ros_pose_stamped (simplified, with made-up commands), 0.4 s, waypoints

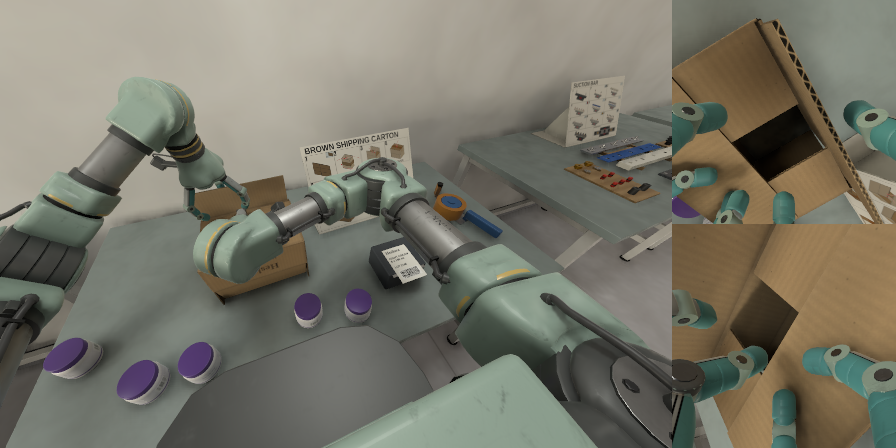R 520 38 198, 78 0 -63, -63 0 -78, 30, tips 0 -22 147, 19 13 147, -21 12 147. L 605 82 243, 19 -9 -98, 98 4 19, 89, tips 0 54 147, 45 -26 146, -45 -26 147. Base. Head -20 44. Camera 101 -28 593, 67 -25 -70, -35 -94 0
right_pose: {position: {x: 0.5205, y: 0.0379, z: 0.1978}, orientation: {x: -0.638, y: 0.639, z: -0.304, w: 0.305}}
right_gripper: {position: 0.0301}
right_thumb: {thumb_x: 0.0000, thumb_y: -0.0218, thumb_z: 0.1469}
right_index: {index_x: 0.0187, index_y: 0.0129, index_z: 0.1466}
right_middle: {middle_x: -0.0213, middle_y: 0.0125, middle_z: 0.1472}
left_pose: {position: {x: 0.6047, y: 0.0818, z: 0.2434}, orientation: {x: 0.692, y: 0.715, z: 0.036, w: 0.099}}
left_gripper: {position: 0.0895}
left_thumb: {thumb_x: 0.0000, thumb_y: 0.0542, thumb_z: 0.1468}
left_index: {index_x: 0.0447, index_y: -0.0261, index_z: 0.1464}
left_middle: {middle_x: -0.0452, middle_y: -0.0262, middle_z: 0.1467}
base: {forward: 0.0000, left: 0.0000, turn_left: 0.000}
head: {pan: -0.355, tilt: 0.773}

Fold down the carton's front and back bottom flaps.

right_pose: {position: {x: 0.5203, y: 0.0389, z: 0.1852}, orientation: {x: -0.641, y: 0.641, z: -0.297, w: 0.298}}
right_gripper: {position: 0.0544}
right_thumb: {thumb_x: 0.0000, thumb_y: -0.0217, thumb_z: 0.1469}
right_index: {index_x: 0.0299, index_y: 0.0287, index_z: 0.1507}
right_middle: {middle_x: -0.0320, middle_y: 0.0271, middle_z: 0.1513}
left_pose: {position: {x: 0.6092, y: 0.0846, z: 0.2419}, orientation: {x: 0.690, y: 0.716, z: 0.038, w: 0.101}}
left_gripper: {position: 0.0903}
left_thumb: {thumb_x: 0.0000, thumb_y: 0.0539, thumb_z: 0.1465}
left_index: {index_x: 0.0455, index_y: -0.0267, index_z: 0.1463}
left_middle: {middle_x: -0.0460, middle_y: -0.0268, middle_z: 0.1466}
